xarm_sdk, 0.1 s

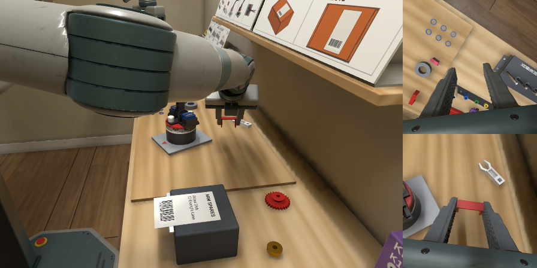R 679 41 81, 11 64 -76, 99 -17 1, 44. L 443 412 207, 0 0 -100, -69 72 0, 47. Camera 522 -689 433, 9 88 -47, 99 -10 0
right.set_servo_cartesian([679.1, 40.6, 80.7, 179.5, -40.2, 80.7])
right.set_gripper_position(294)
left.set_servo_cartesian([443.1, 412.4, 206.6, 180.0, 0.0, -136.0])
left.set_gripper_position(314)

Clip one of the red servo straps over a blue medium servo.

right.set_servo_cartesian([634.8, 21.9, 109.3, 180.1, -40.5, 92.3])
right.set_gripper_position(214)
left.set_servo_cartesian([443.1, 412.7, 206.3, 179.9, 0.0, -136.0])
